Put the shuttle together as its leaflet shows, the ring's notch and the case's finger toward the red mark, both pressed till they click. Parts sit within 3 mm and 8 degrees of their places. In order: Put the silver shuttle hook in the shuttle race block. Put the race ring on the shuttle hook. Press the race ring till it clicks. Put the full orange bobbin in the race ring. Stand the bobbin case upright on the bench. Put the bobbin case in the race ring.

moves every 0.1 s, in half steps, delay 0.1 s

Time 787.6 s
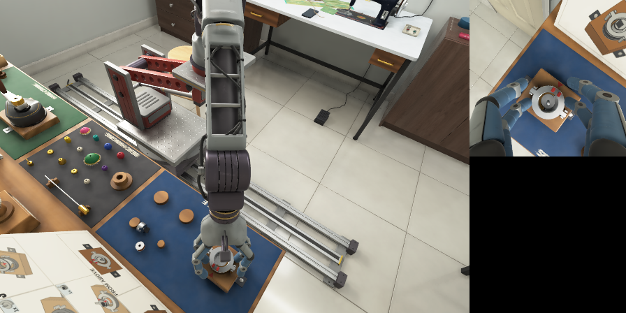C551 R507646289503592462400500494065t518459647i518540647m482536646r482464646e498546398

Rm500503500r500496500
Rm500504500r500495500
Rm500504500
Rm500503500
Rm500502500
R500496500
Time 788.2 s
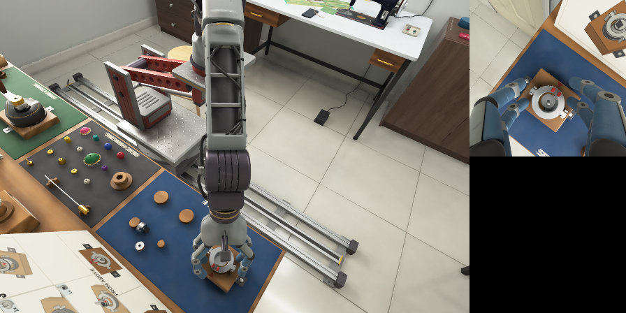C551 R507646289503592462400500494068t518458647i518542646m482541647r482459646e498546398

R500488500
R500480500
R500478502498502500500
R502484502
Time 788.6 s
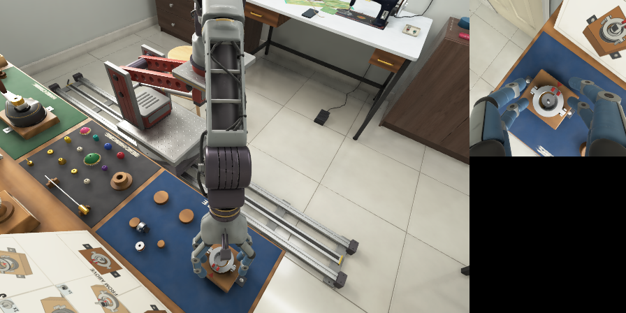C551 R507643289503592461400500494068t518458647i518542646m482541647r482458646e498545398

R502492502
hold
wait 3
Rt500504500i500496500m500496500r500504500
R500502498t500507500i500493500m500493500r500507500
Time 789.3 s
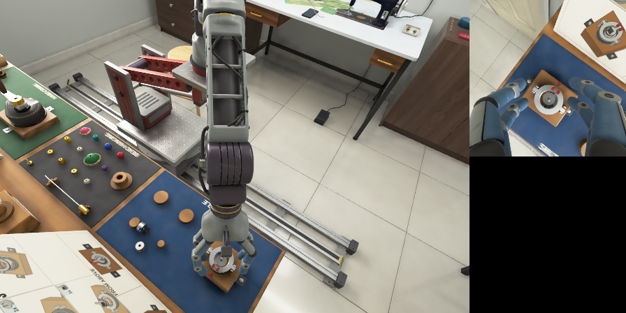C551 R507641289502592461400500495068t518458647i518542646m482541647r482458646e498543399

R500504498502500500500t500510500i500490500m500490500r500510500
Rt500511500i500489500m500489500r500511500
R498502500t500511500i500489500m500489500r500511500
R498502500t500509498i500488498m500488498r500512498
